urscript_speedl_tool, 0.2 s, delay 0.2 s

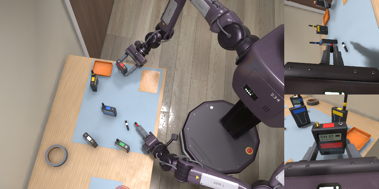R -100 1242 637, -73 37 -57, -63 -7 77, 65. L -8 1202 314, -56 34 75, 31 93 -19, 8. Camera 1302, 0 93 37, 100 0 0

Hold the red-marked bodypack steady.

speedl(in_tool([0.082, -0.088, 0.044, -0.01, -0.30, -0.69]), a=5) # right
rq_move(128) # right
speedl(in_tool([0.023, -0.021, -0.004, -0.15, 0.08, -1.73]), a=5) # left
rq_move(255) # left
